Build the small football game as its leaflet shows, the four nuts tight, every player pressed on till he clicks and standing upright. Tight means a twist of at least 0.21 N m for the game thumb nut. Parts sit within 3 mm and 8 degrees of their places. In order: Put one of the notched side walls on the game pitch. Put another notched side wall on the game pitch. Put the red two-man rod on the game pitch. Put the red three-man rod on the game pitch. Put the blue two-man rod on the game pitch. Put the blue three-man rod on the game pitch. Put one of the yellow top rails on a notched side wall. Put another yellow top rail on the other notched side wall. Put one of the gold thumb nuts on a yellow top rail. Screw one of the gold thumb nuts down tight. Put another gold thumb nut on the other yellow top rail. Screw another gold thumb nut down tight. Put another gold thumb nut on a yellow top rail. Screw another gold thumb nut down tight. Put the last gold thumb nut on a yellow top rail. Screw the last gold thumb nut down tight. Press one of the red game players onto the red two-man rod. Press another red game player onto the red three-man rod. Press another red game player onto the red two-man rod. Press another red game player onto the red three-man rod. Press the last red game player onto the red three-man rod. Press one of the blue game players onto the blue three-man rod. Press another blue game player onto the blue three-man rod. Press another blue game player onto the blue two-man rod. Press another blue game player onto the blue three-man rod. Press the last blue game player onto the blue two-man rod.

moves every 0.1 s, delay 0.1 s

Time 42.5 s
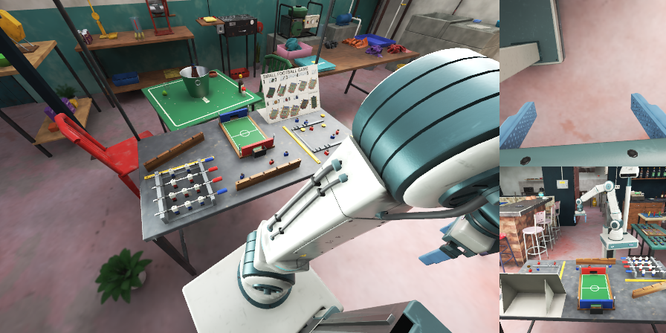C548 R615616288501600500582500558110e535520278 E465549

hold
R500498500
R500492500e500492500
R500483500e500483500
R500476500e499477500
R500473500e498477500
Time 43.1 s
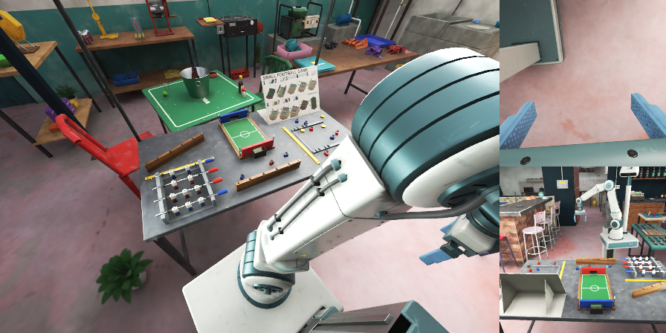C548 R615616288501600500582499558110e535520278 E465549

R500473500e498478500
R500477500e499478500
R500480500e501478500
R500479500e501478500
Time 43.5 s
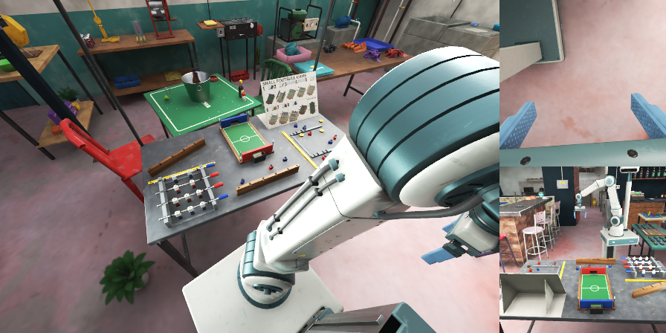C548 R615614288501600500582499558110e534520278 E465549

R500478500e500478500
R500479500e500478500
R500483500e502478500
R500490500e503485500
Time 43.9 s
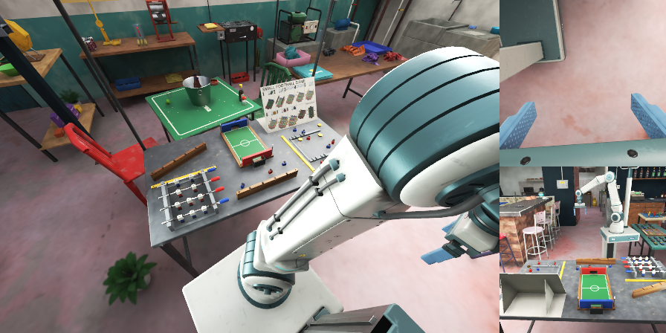C548 R615614288501600500582499558110e534520278 E465549

R500497500
hold
hold
hold
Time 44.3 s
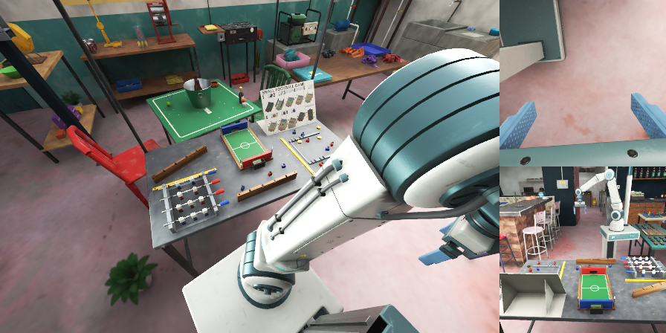C548 R615616288501600500582500558110e535520278 E465549

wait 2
B500500503
B500500508
B500500514
B500500520
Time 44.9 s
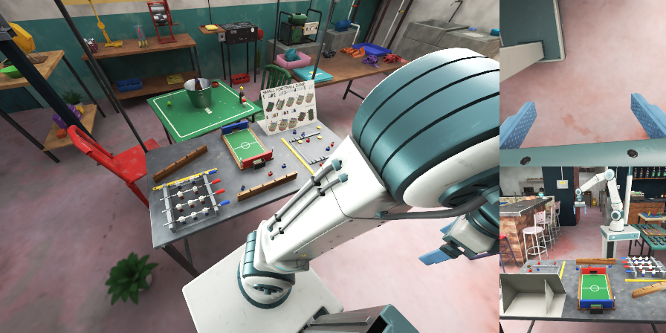C548 R615616288501600500582500558110e535520278 E465549

B500500524
B500500529
B500500534
R500500501 B500500539
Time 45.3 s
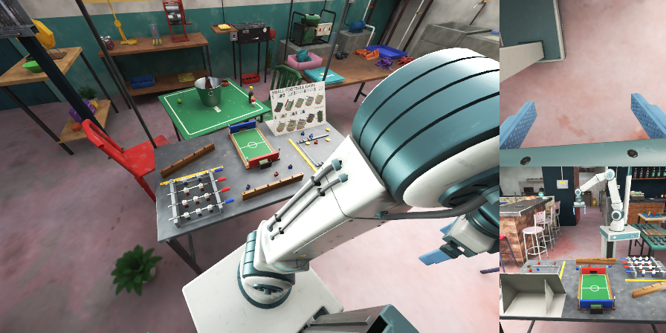C548 R615616288501600500582500558110e535520278 E465549

B500500544
B500500548
B500500552
B500500556
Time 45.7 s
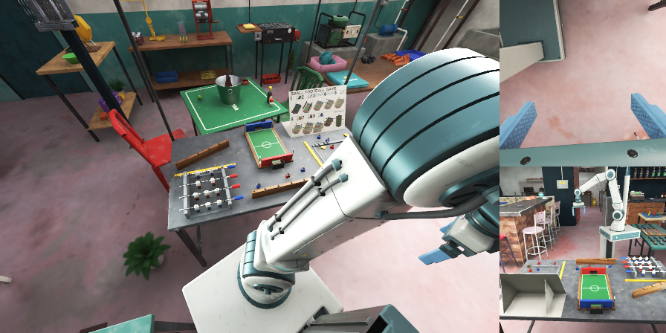C548 R615616288501600500582500558110e535520278 E465549

B500500560
B500500564
B500500568
B500500572
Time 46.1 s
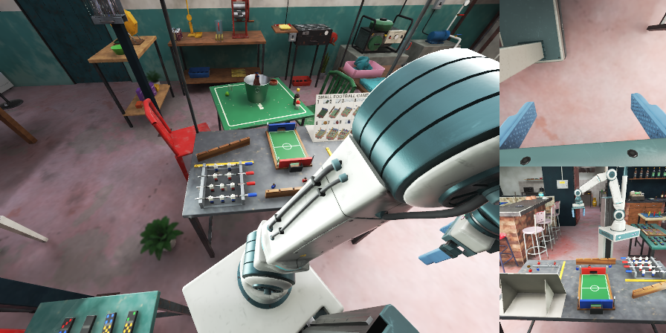C548 R615616288501600500582500558110e535520278 E465549

B500500576
B500500579
R499500501 B500500581
B500500584
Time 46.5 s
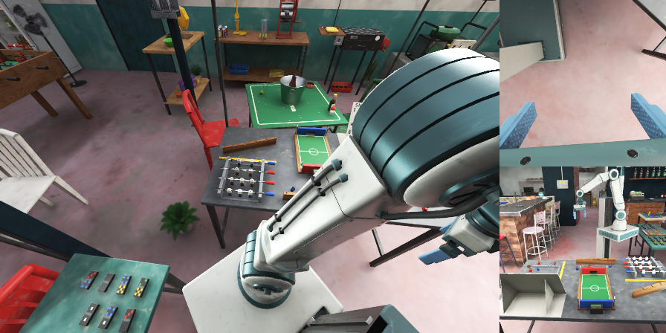C548 R615616288501600500582500558110e535520278 E465549

B500500586
B500500589
B500500590
B500500592
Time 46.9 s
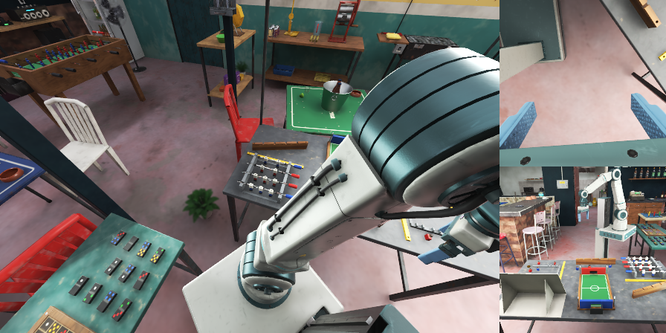C548 R615616288501600500582500558110e535520278 E465549

B500500593
B500500594
B500500594
B500500595
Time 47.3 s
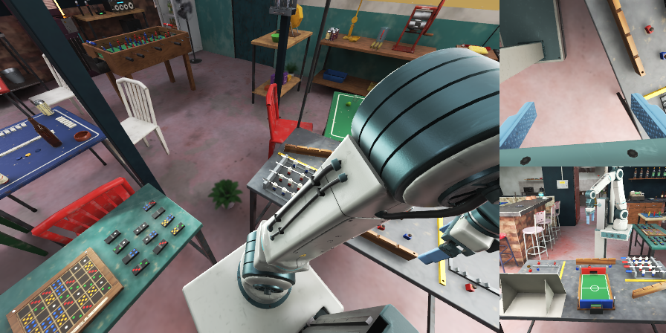C548 R615616288501600500582500558110e535520278 E465549

B500500595
B500500595
B500500594
B500500593
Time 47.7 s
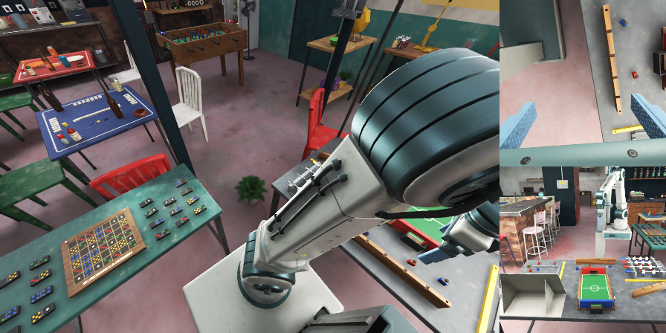C548 R615616288501600500582500558110e535520278 E465549

B500500592
B500500590
B500500589
B500500587
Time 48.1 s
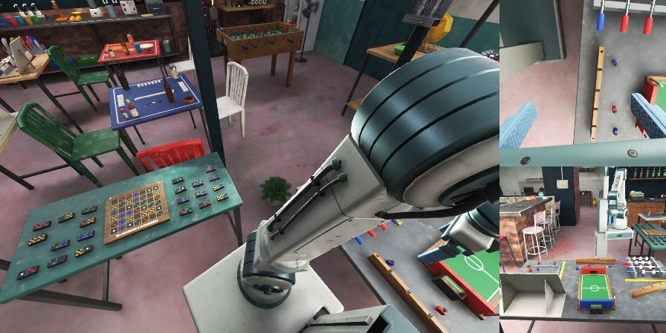C548 R615616288501600500582500558110e535520278 E465549

B500500585
B500500581
B500500578
B500500576
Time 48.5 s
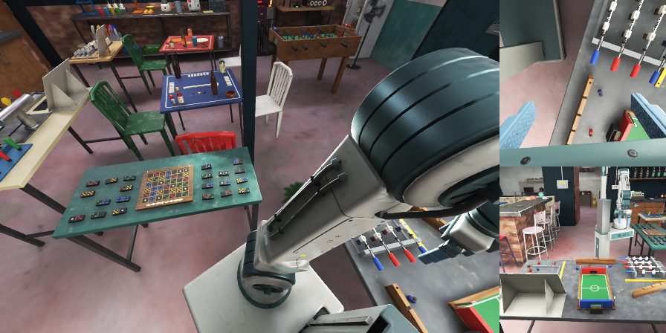C548 R615616288501600500582500558110e535520278 E465549

B500500573
B500500569
B500500564
R500500499 B500500561
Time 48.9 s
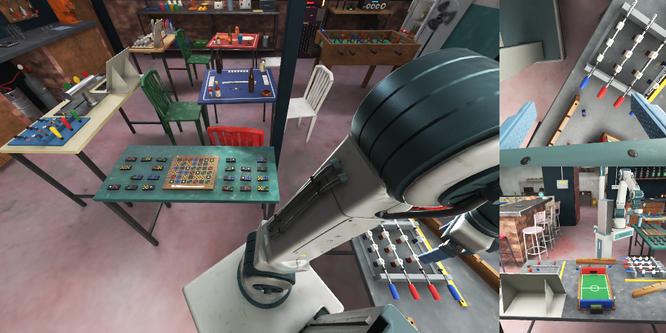C548 R615616288501600500582500558110e535520278 E465549

B500500557
B500500553
B500500548
B500500543
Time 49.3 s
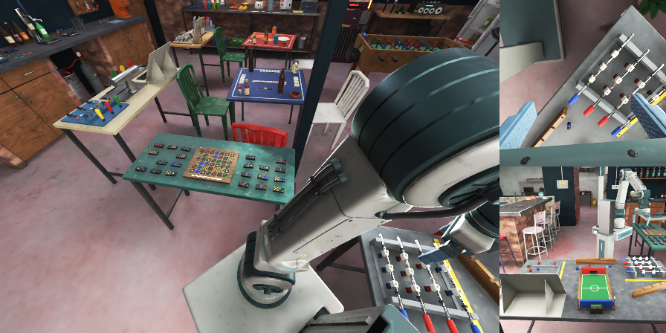C548 R615616288501600500582500558110e535520278 E465549

B500500538
B500500533
B500500529
B500500524
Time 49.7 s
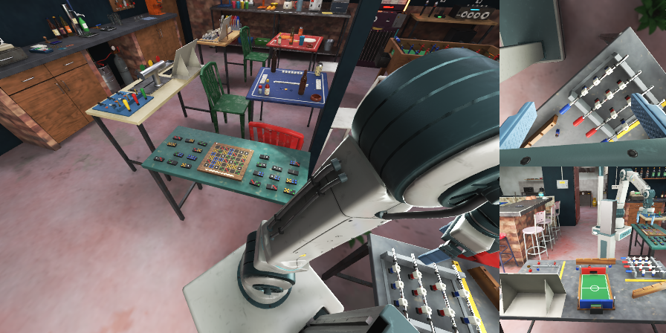C548 R615616288501600500582500558110e535520278 E465549

B500500519
B500500513
R500500499 B500500508
hold
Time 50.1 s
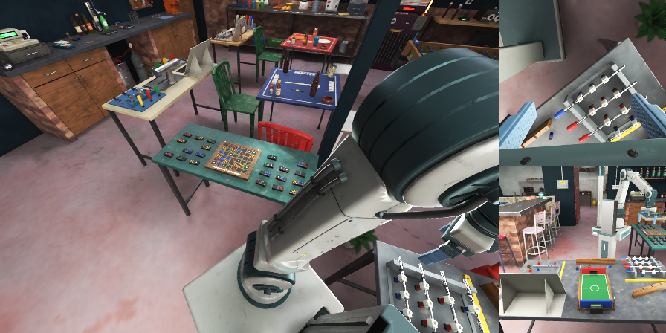C548 R615616288501600500582500558110e535520278 E465549

B497500496
B492500488
B485500479
R501500498 B479501470
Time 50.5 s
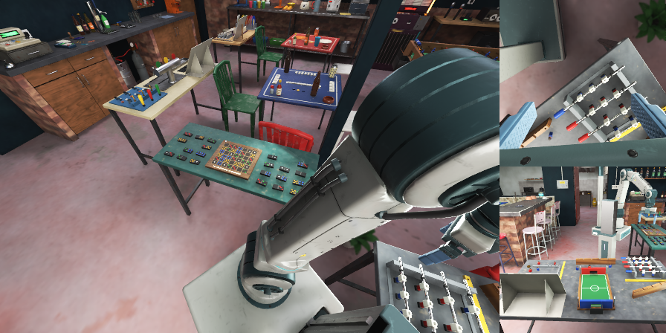C548 R615616288501600500582500558110e535520277 E465549

B473501462
B468501455
B463502450
B458502443
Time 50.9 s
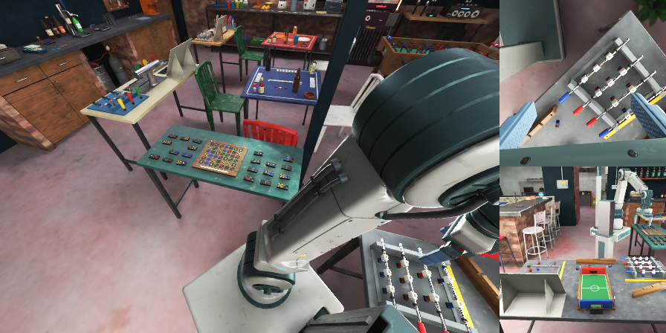C548 R615616288501600500582500558110e535520277 E465549

B453503437
B449503432
R501500499 B445504425
B442504422
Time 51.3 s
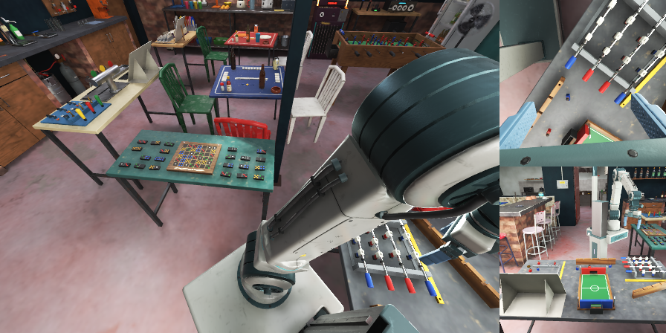C548 R615616288501600500582500558110e535520277 E465549

B439505419
B437505416
R499499499 B435505413
B435505412
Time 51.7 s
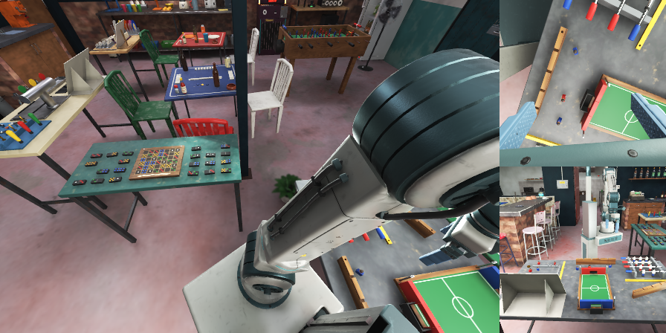C548 R615616287501600500582500558110e535520277 E465549

B434506410
B434506410
B434506412
B435506415
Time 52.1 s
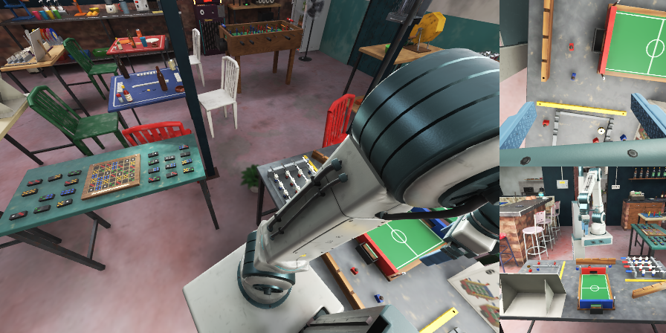C548 R615616287501600500582500558110e535520277 E465549

B437505416
B439505420
B442505423
B445505425
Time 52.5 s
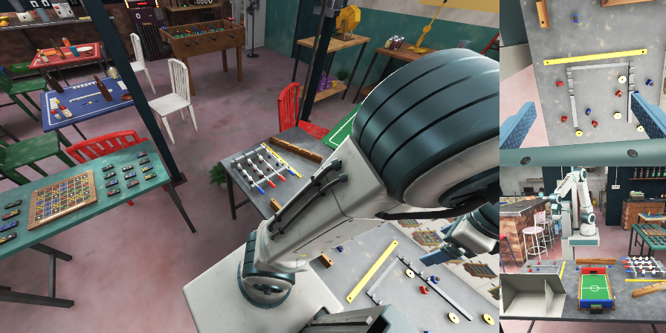C548 R615616287501600500582500558110e535520278 E465549

B449504432
B452503439
R499500501 B457503445
B462503449
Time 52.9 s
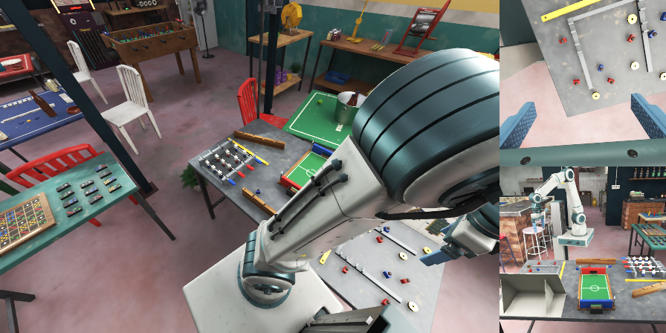C548 R615616287501600500582500558110e535520278 E465549

B468502456
B473502466
B479501474
R500500501 B484501481
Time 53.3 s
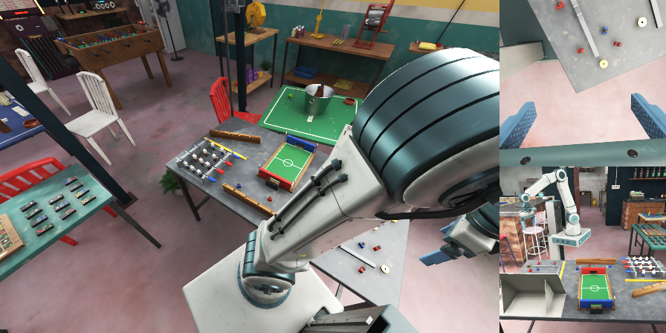C548 R615616288501600500582500558110e535520278 E465549

B490501489
R499500502
hold
hold
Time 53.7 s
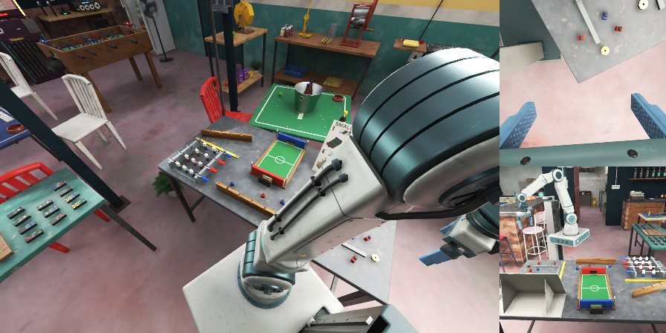C548 R615616288501600500582500558110e535520278 E465549

hold
hold
hold
hold
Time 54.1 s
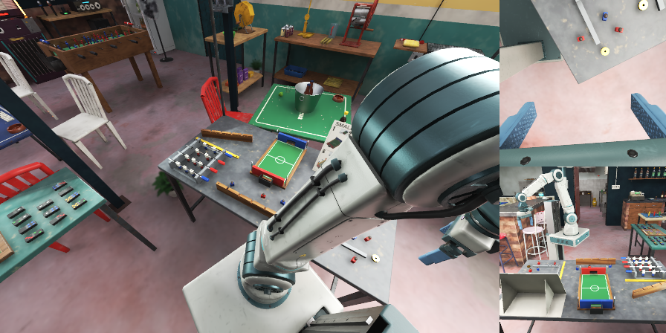C548 R615616288501600500582500558110e535520278 E465549

hold
hold
hold
B500500500 E497501
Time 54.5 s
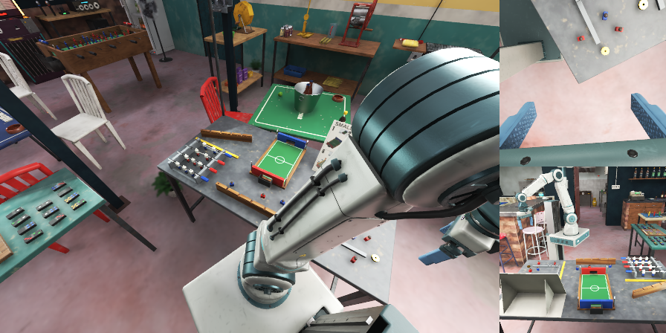C548 R615616288501600500582500558110e535520278 E465549

E479505
E449512
E416519
E395524
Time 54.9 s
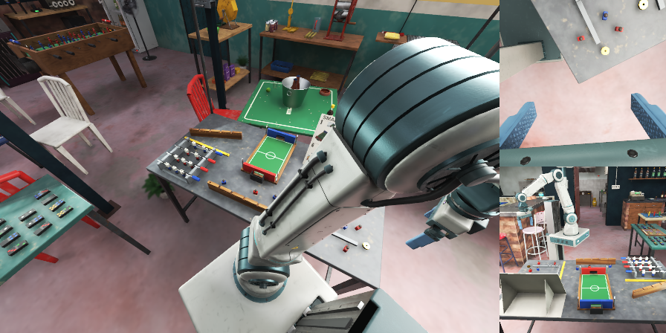C550 R608616300501600500575500566110e530520282 E459550

E393524
E414520
hold
hold
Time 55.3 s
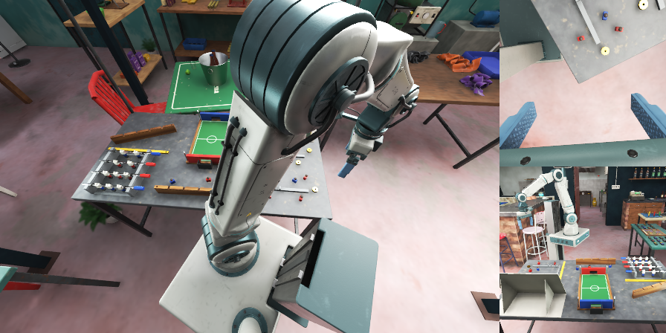C555 R571614340501600500543500590110e506518292 E436555

hold
hold
hold
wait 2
R492500503500499500460
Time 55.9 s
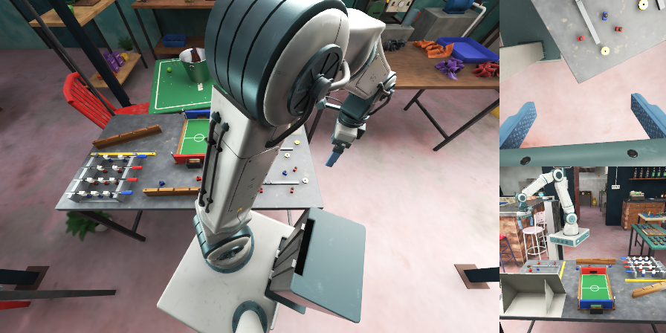C556 R565614344501600500538500593110e503518292 E433556

R483500508500498500460
R467500515500497500460
R454500520500496500460
R444500523500496500467
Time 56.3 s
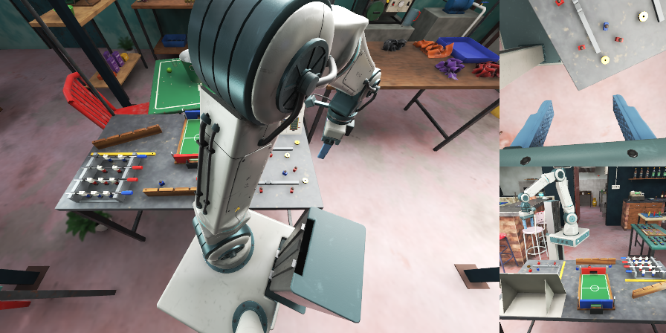C556 R556614348501600500535500594055e500517292 E433556

R440499524500495500500
R439500523500495500500
R438500522500495500500
R437500519500495501500
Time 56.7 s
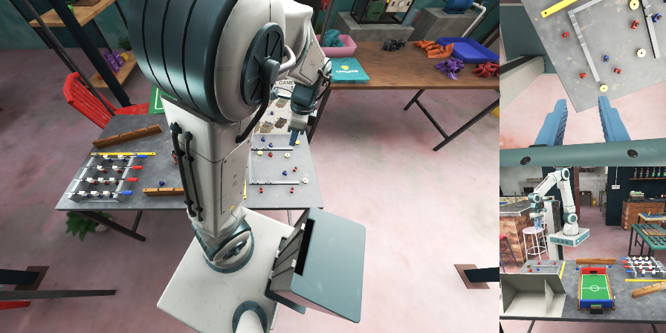C556 R532614357501600500529499596036e491515290 E433556

R437500516500494501500
R437502512500494500500
R436507509500495500500
R435518504500495501500
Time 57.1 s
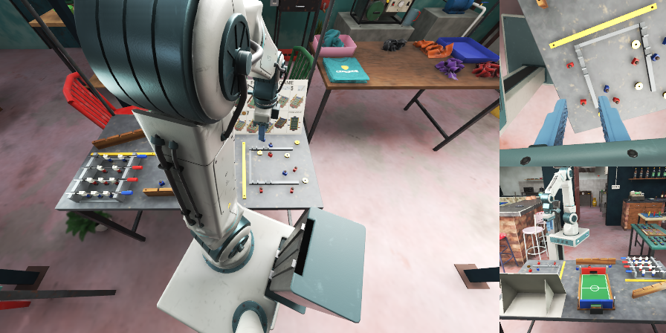C556 R506614363501600500521499598036e484515288 E433556

R435529500500495501500
R436539496500495501500
R436544493500494500500e508504525
R436546488500494500500e510506533
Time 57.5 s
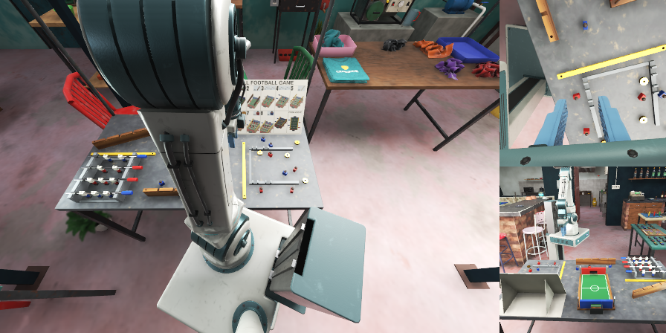C556 R479627363501600500514500599036e483515291 E433556

R437546485500495501500
R437546482500495501500
R438547480500495501500
R439547478500494501500
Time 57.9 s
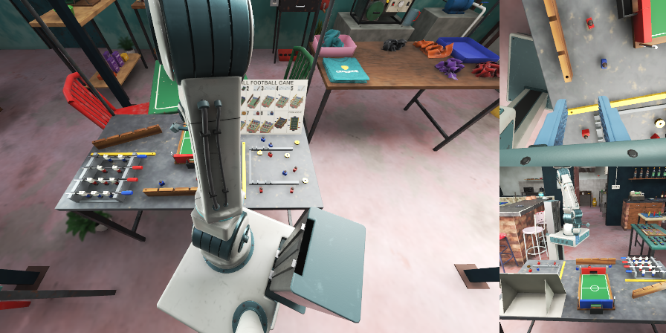C556 R453646357501600500507500600036e485518307 E433556

R440546476500494501500
R442544475500495500500
R447541477501496500500
R460531482501497500500
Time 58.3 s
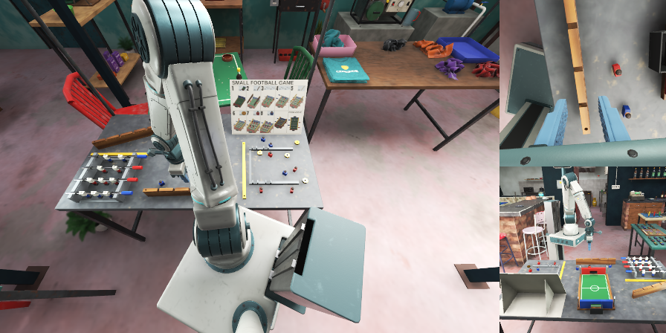C556 R429665347501600500499500600036e470527326 E433556

R474520488500498501500
R488509494500499501500
hold
hold
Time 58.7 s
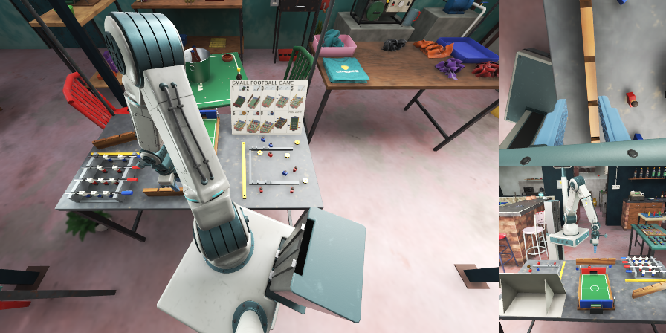C556 R420672342500600500496500600036e456533331 E433556

hold
hold
R497515505
R495530510
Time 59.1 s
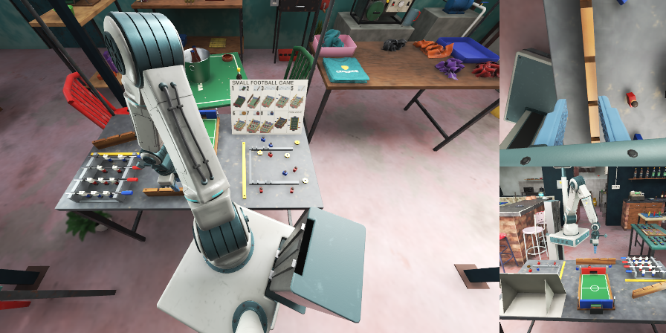C556 R420672342500600500496500600036e456533330 E433556

R495537510
R497533507500501500500
R499528503
R500525501
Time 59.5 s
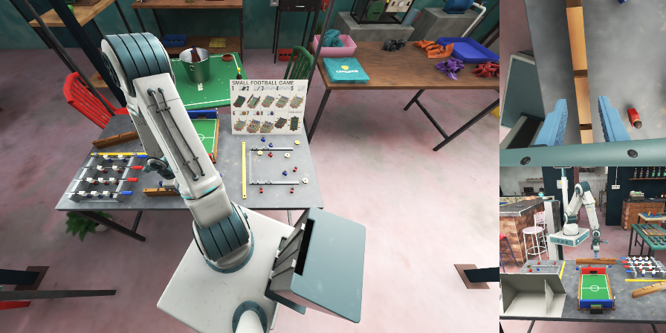C556 R418686346500600500497500600036e446542337 E433556

R500519501
R500512500
R500505500
hold
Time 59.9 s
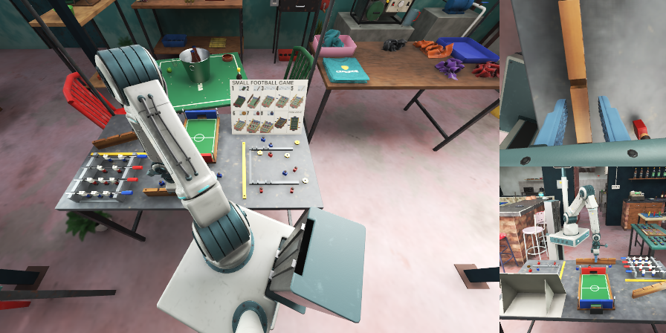C556 R418693346500600500497500600036e438549339 E433556

hold
R500500500500500500472
hold
hold
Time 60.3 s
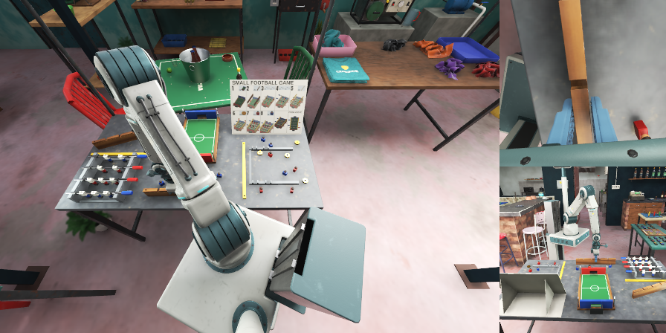C556 R418694346500600500497500600016e437549338 E433556

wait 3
R500493500
R500485501
R502472505500502500500
R505461512500506500500
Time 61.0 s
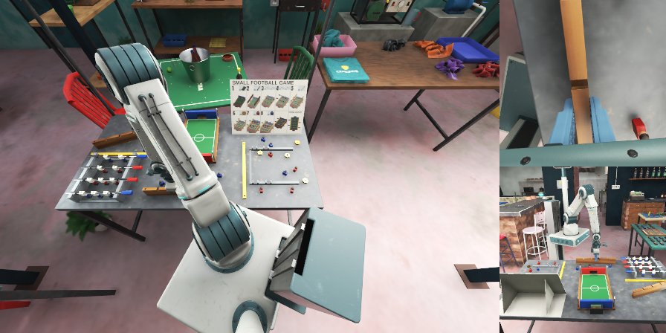C556 R418691346500600500497500600016e440547338 E433556

R510454528500514500500
R515453544500522500500
R519457557500528500500
R521463562500530500500
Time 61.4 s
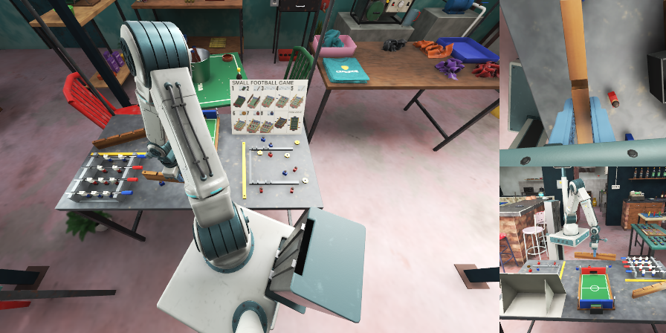C556 R422674356500600500515500599016e459537337 E433556

R522476564500532500500e527502509
R522487565500532500500
R523496565500532500500
R522499565501532500500
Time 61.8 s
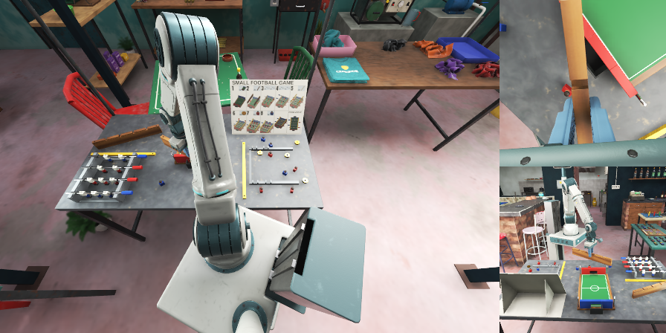C556 R430663382500600499556500583016e470537340 E433556

R523500564501532500500
R523500565501532500500
R523500565501531500500e504529526
R522500564501531500500e503532526
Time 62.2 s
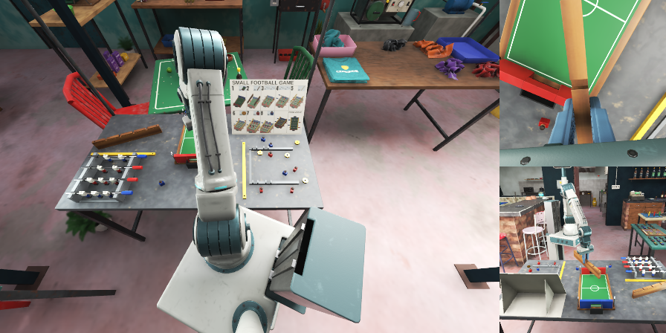C556 R440663408500600499587501549016e472546350 E433556

R520499559501529500500e501533525
R517499550501525500500
R511500533501516500500
R506502517500508500500
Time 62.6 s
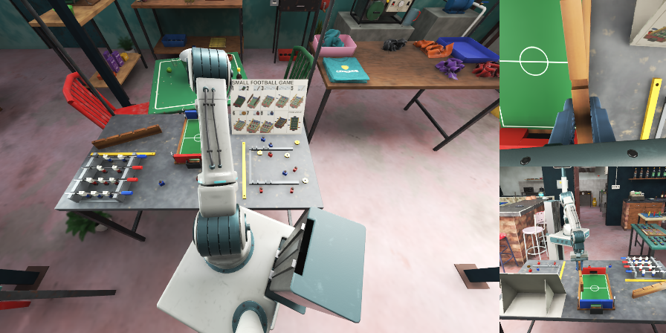C556 R448663432500600499599500511016e473559359 E433556

R502505506
R500508502
R499507500501500500500
hold
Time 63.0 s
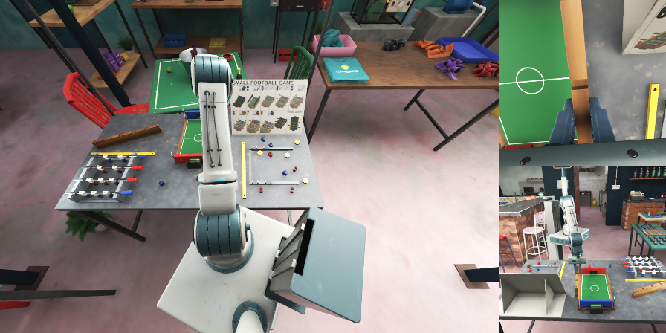C556 R450665436500600499600500504016e473564362 E433556

R500499499
hold
hold
R499501499
R497503498
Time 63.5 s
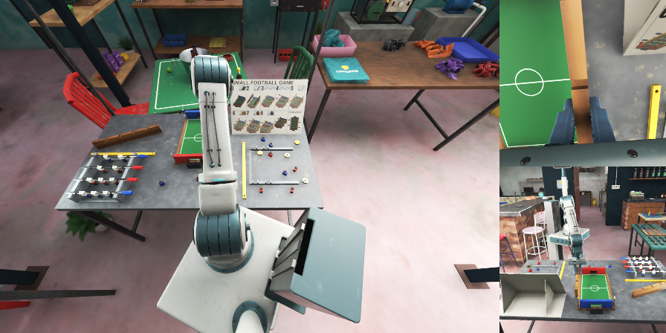C556 R450666436500600500600500503016e472564362 E433556

R496504497
R496504497501500499500
R498504498
R499504499
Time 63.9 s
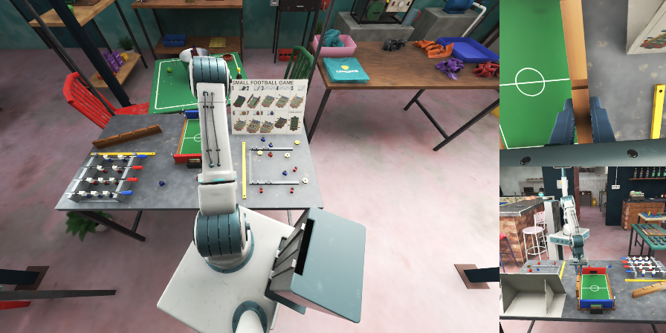C556 R448668435500600501600500503016e471564362 E433556

R500505500
R500504500
R500502500
hold
